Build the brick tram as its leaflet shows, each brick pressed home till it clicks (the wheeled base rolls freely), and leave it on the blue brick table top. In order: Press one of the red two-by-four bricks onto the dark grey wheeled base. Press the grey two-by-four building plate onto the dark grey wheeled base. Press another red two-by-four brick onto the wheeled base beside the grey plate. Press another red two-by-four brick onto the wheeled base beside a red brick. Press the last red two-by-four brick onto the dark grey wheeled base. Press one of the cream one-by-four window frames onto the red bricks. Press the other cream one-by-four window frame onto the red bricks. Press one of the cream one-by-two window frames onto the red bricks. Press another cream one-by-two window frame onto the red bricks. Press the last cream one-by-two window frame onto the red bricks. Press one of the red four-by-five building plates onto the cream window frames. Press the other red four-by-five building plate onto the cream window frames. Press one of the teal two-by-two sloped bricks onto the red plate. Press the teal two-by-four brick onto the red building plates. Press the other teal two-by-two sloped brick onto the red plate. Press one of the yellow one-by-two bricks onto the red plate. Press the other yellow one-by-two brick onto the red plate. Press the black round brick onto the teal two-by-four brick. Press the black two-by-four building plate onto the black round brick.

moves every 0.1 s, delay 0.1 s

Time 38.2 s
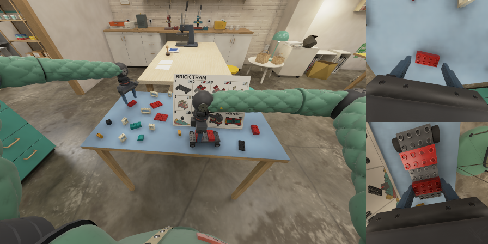C544 R522626355500600500502500400063e645561332 L406628439501600500454500411078e347535332 E506543

R501499498 L500511499
L500505498500500500500
hold
hold
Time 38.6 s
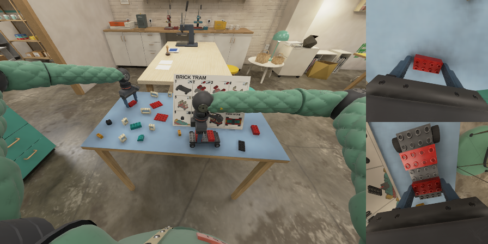C544 R522627354500600500501500400063e645561332 L406635439500600500454500411078e348537333 E506543

R501499499500500500510 L501497499500500500475
hold
hold
hold
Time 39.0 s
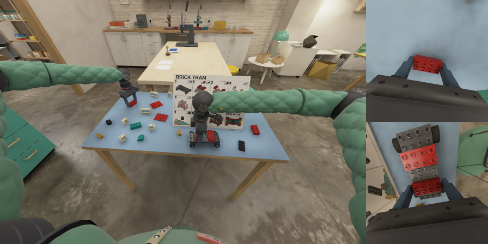C544 R522627354500600500501500400073e645561332 L406635439500600500454500411063e348538333 E506543

hold
hold
R500491499 L500490499
R501483499 L501481498
R506478499 L503473496
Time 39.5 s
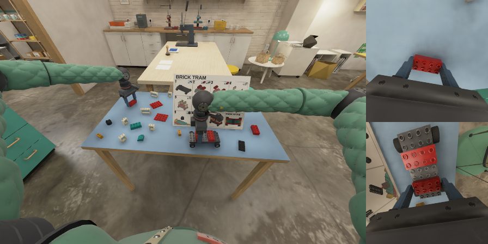C544 R522625354500600500501500400073e645561332 L406633439500600500454500411063e348537333 E506543

R513478500500500500505 L507471492e503491501
R527481503500501500500 L512472487500499500500e502488499
R541487505 L517475482
R553492506500502501500e538496464 L522479477500498500500
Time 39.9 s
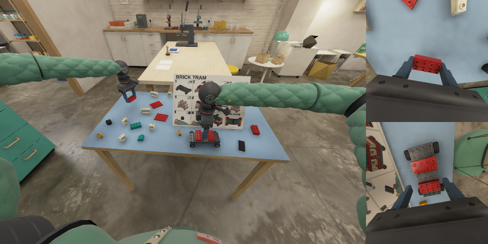C544 R530617355500600500501500400078e650556328 L409622435500600500455500411063e346532330 E506543

R559495507500503500500e541497459 L527483472500497500500
R562497507500503500500e538499457 L530488467500497500500
R563499508500503500500e536502455 L534493463499497500500
R562499508500504500500e532503456 L538496460499496500500
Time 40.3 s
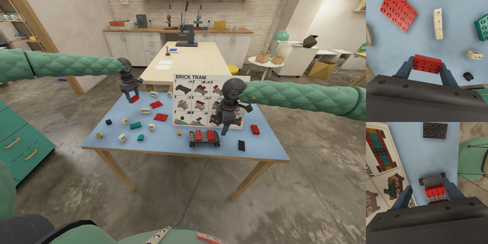C544 R554615359499600500497500400078e667554311 L420616424500600501458501409063e343528327 E506543

R563499508500504500500e529502456 L542498456500495500500
R563500507500504500500e525500458 L544499453500495500500
R561500507500504499500 L543498454499495499500
R561500509500503499500 L543499453499494499500e512495511
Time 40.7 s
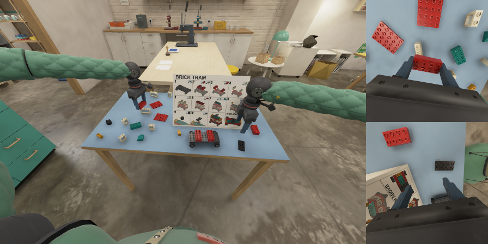C544 R579615363499600500491500400078e681554291 L438616406500600501465501406063e343526327 E506543

R558501509500503500500 L543499454499494500500e514494513
R550503510 L543498456500494500500e518493516
R540506511 L544499458500494500500e521494519
R527510512500501499500 L546499461500494499500e527493523
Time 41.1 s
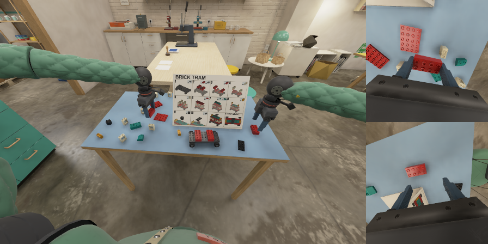C544 R602617367499600500488500401078e688554275 L456615387499600501474501404063e347523331 E506543

R515512512 L548500464499494499500e531493526
R505510511 L548500468499494500500e537493529
R498507507 L548500473499494500500e541494530
R496503503 L551498477500495499500e545494530
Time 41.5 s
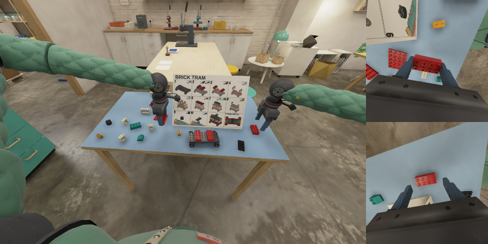C544 R608622372499600499487499401078e688556274 L476616373499600500482500402063e359519340 E506543

L553498480500495499500e549495530
L556498482500495499500e556497531
L558499484500494500500e558497530
L560499485500494499500e562499528
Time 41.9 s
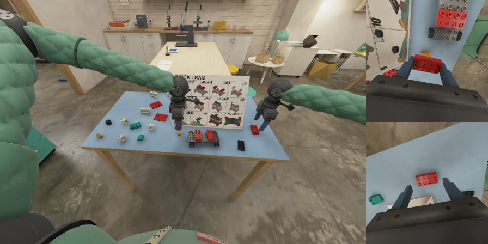C544 R607623373500600500487500401078e687556275 L499616365500600500490500400063e379515352 E506543

L558499486500495499500e561499523
L559498486500496499500e562501521
R499498499 L558499486500496500500e562504519
L554500487500497499500e558506515
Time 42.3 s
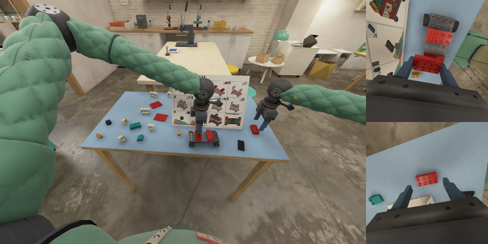C544 R607623373500600500487500401078e687556275 L524616359500600500497500400063e404513362 E506543

L545502489501497499500e549507511
L534504491e539509508
L524504494e529509506
L513507497e518510505
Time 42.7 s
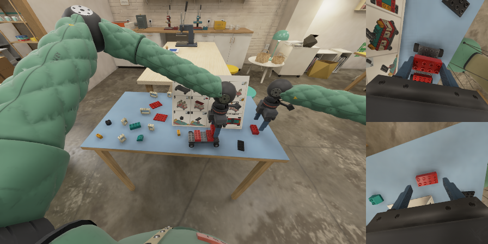C544 R607623373500600500487500401078e686556276 L542617355500600500501500400063e424513366 E506543

L504507499
L499505498
hold
hold
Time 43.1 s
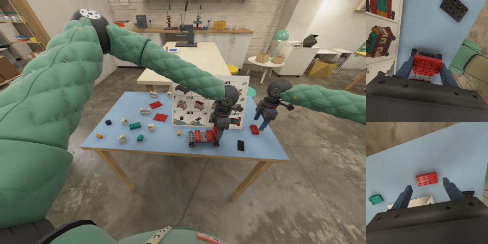C544 R607623373500600500487500401078e687556276 L544620355500600500501500400063e429515367 E506543

hold
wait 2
R497498500 L498499500
L497499500
hold
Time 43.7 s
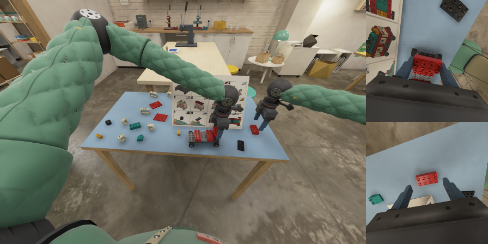C544 R606623373500600500487500401078e686556276 L544620355500600500501500400063e428515367 E506543

hold
hold
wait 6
L500503500500499500500
L501508500
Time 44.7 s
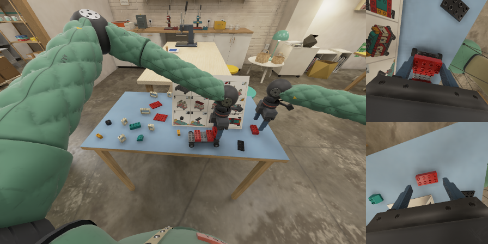C544 R606623373500600500487500401078e686556276 L544620355500600500501500400063e428515367 E506543

L499510499500499500500
L498508499
L497506499
L498504499
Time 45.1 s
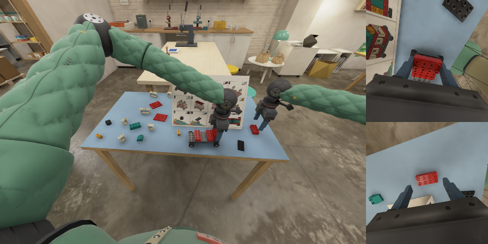C544 R606623373500600500487500401078e686556276 L544624355500600500502500400063e429518368 E506543

L499503499
L499502500
hold
hold
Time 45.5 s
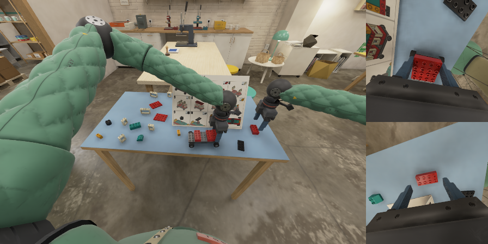C544 R606623373500600500487500401078e686556276 L544626355500600500502500400063e429519368 E506543

hold
L499507499
L499513499
L499513499e507510503
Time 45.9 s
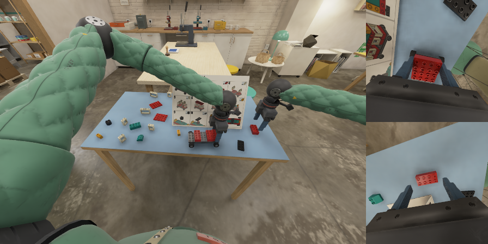C544 R606623373500600500487500401078e686556276 L544626355500600500502500400063e429520369 E506543

hold
hold
hold
hold
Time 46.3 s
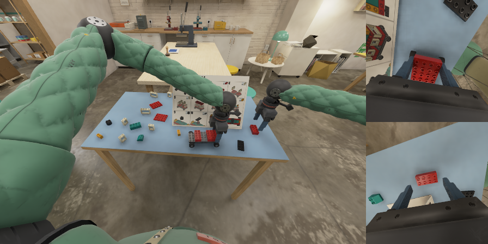C544 R606623373500600500487500401078e687556277 L544627356500600501502501400063e430520369 E506543

hold
R499505499 L498505499
R499513500500501500500 L498500499
R499522500 L498499499
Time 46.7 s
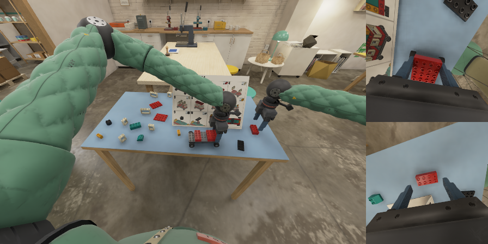C544 R606624373500600500487500401078e687557277 L544627356500600501502501400063e430519369 E506543

R498523499
R498519498
R498512499
R499504499
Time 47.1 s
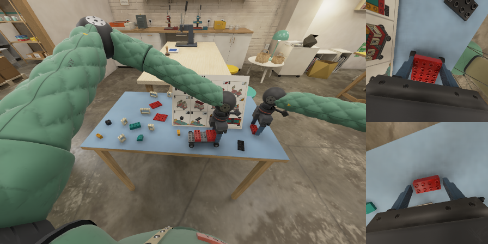C544 R606633373500600499486499401078e686560277 L544627355500600500502500400063e429519368 E506543

R499500499
hold
R499499499501500500475 L499499499500500500510
hold
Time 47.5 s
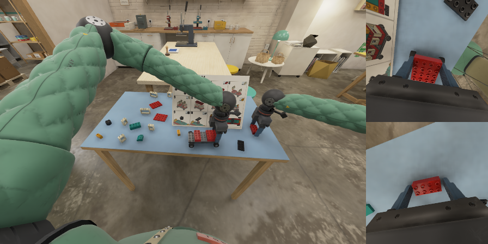C544 R606635373500600500486500401078e686560277 L544627355500600501502501400063e429519368 E506543

hold
hold
hold
hold
R499489499 L499491499
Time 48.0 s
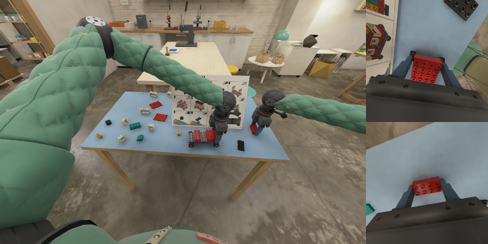C544 R606635373499600500486500401063e686561277 L544627355500600500502500400073e429519368 E506543

R499478499499500499500 L499482500
R498466497e499488504 L494476501
R497461495 L487477501500499500505
R495463490 L475480504500497500500e477490494
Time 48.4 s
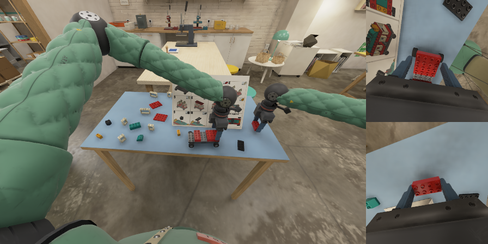C544 R606625372500600500486500401063e686558276 L542620355500600500502500400073e427516367 E506543

R491471484500499500500 L463485507500495500500e465493493
R485483480 L451490510500493500500e453498491
R478493479500499500500 L443494511499491500500e447501488
R469498482500499500500 L438497512499490500500e443502484
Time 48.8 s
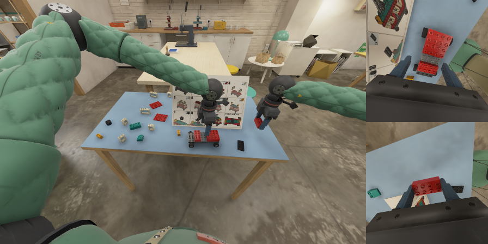C544 R601616366500600500487500401063e687554274 L526615359500600500511500401078e412512364 E506543

R462498486500498500500 L439498512500489500500e444504482
R457499489499498500500 L439499513500488501500e446506480
R457499492499498500500 L441499512500488501500e449506478
R456499494500498500500 L446499513500488501500e453506478
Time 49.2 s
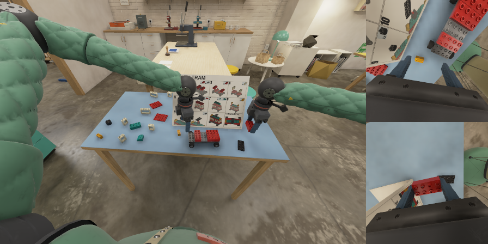C544 R586615361500600500490500401063e685554281 L501615365500600500527500404078e387512355 E506543

R457498495500497501500 L454498513500489500500e463508481
R456499496500497501500 L458499516500490500500e466508482
R456499497500498500500 L461499520500490500500e472508484
R455499496500498500500 L464499525500489501500e477508487
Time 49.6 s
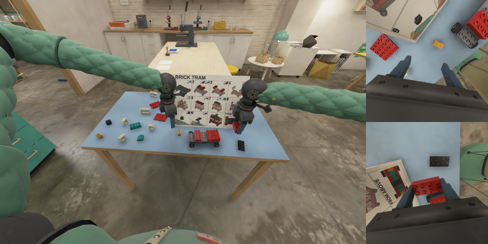C544 R568616359500600500493500400063e678554294 L482615371501600500542500409078e368514345 E506543

R455499496500498500500 L466499529500489501500e483508490
R455499496500498500500 L469499535501488500500e486508492
R457499496500498500500 L473499538501488500500e493507497
R457498496500498501500 L476499542500488501500e499507502
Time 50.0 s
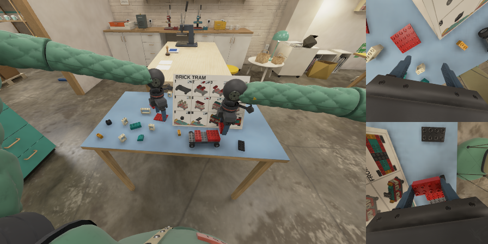C544 R550616358501600500496500400063e668554310 L468615385501600500557500418078e359516338 E506543

R457499496500498501500 L481499545500488501500e506506507
R457499496500498500500 L483498551500487500500e511507511
R458500496501498500500 L484498556501486500500e514507514
R457500496 L483498559501486500500e518508517
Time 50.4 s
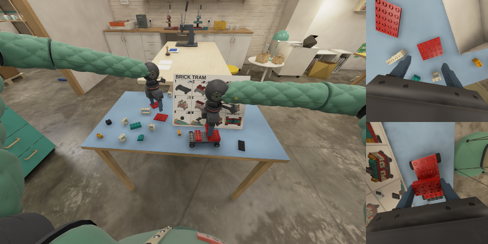C544 R532616356501600499499499400063e655554324 L460615405500600499571499429078e359518339 E506543

R458502496500499501500 L483499559501486500500e521509519
R464503497 L484498559501486500500e524509520
R474504497500499500500 L484498557501487501500e525513521
R487506497 L485498557501488501500e528515523
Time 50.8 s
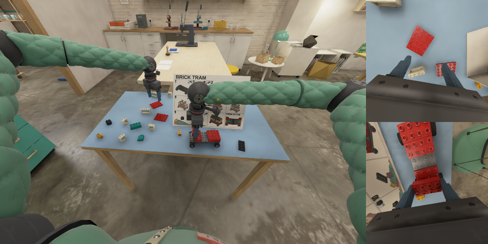C544 R516617355500600499500499400063e641555335 L453615430501600499584499445078e366520344 E506543

R495508498 L484499559501489500500e531516524
L485501557501491500500e534518525
R501501499 L486503553501492501500e536521525
L488506544501493501500e534523523
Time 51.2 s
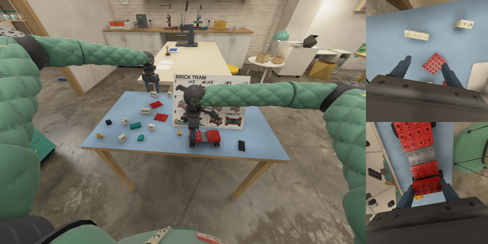C544 R513620354501600500501500400063e637557338 L445616455500600499591499459078e375525351 E506543

L491509533501495500500e530521519
L495510520
L499508508
L501504502
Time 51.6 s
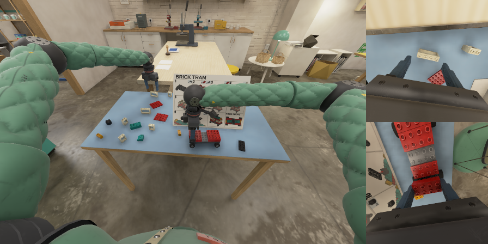C544 R513620354501600500501500400063e637557337 L442620467501600499593499464078e384530357 E506543

hold
L501499499
hold
hold
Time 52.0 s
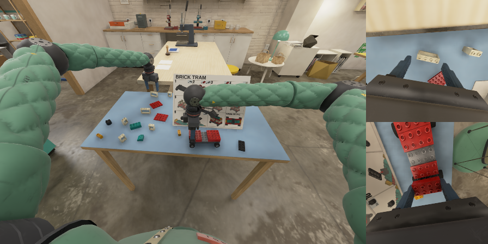C544 R513620354501600500501500400063e637557338 L442621468500600500593500464078e385531358 E506543

hold
R501499499 L501497498
R502499498 L502497498
L502497498
hold
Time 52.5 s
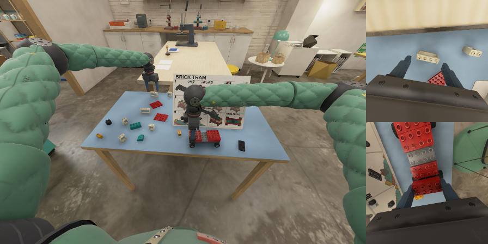C544 R513620354501600500501500400063e637557337 L442621467500600500593500464078e385531358 E506543

hold
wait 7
R500504498500499500500
R500509497
R501511498
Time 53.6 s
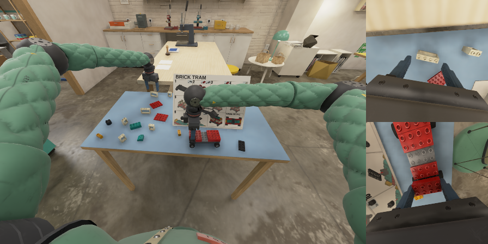C544 R513621354501600500501500400063e637558337 L442621467500600500593500464078e385531358 E506543

R502509499
R502506499
R501503499
R500502499
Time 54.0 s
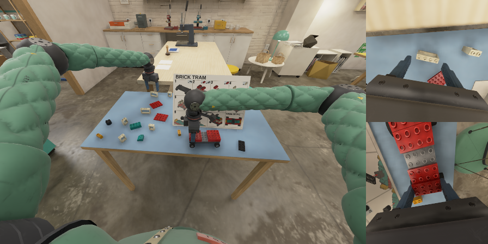C544 R513625354501600499502499400063e637560337 L442621467500600500593500464078e385531358 E506543

R500502499
hold
hold
hold
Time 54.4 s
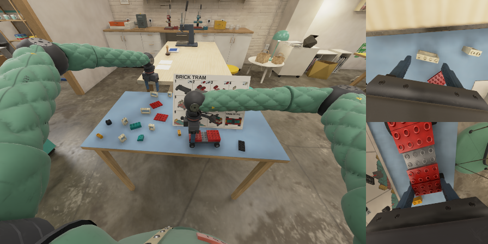C544 R513626354501600500502500400063e637561337 L442621467500600500593500464078e385531358 E506543

R501507499
R501513499
R501513499
R501511499500500500500
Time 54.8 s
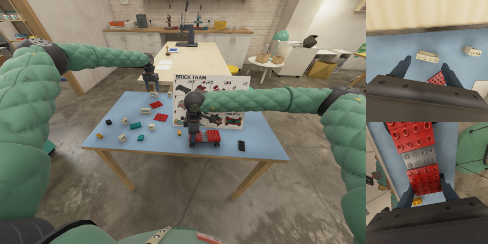C544 R513627354500600500502500400063e637562338 L442621468500600500593500464078e385532358 E506543

hold
hold
hold
R502505499 L501506499
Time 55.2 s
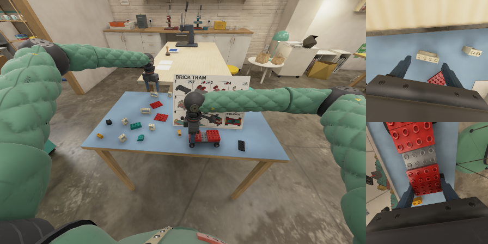C544 R513627354500600500502500400063e637562338 L442621468500600500593500464078e385532359 E506543

R502500498 L502514500
L502523500500501501500
R501499498 L502524499e513518508
L501519498501501500500e511516507
